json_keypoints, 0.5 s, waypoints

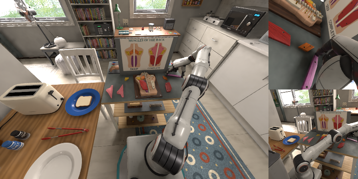R 693 -321 807, 6 -2 -100, 33 94 0, 92, tips 21 -11 176, 21 144 177, 9 61 100, -14 57 89, -30 56 80. Base. Camera 20 147 1392, 66 -6 -75, -9 -100 0
{"arm": {"points": [685.4, -318.1, 926.6, 674.0, -373.7, 806.9, 711.3, -267.7, 806.8], "thumb": [21.1, -11.0, 176.0], "index": [21.3, 144.1, 177.2], "middle": [8.9, 61.1, 99.9], "ring": [-14.1, 57.1, 89.2], "little": [-29.8, 56.4, 80.3]}, "base": [0.0, 0.0, 0.000]}

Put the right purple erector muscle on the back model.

{"arm": {"points": [663.9, -273.2, 956.8, 645.8, -319.3, 837.0, 695.5, -235.1, 837.0], "thumb": [21.1, -2.0, 178.0], "index": [21.4, 135.8, 179.2], "middle": [8.9, 62.2, 92.6], "ring": [-13.9, 58.0, 82.6], "little": [-29.7, 57.7, 74.9]}}
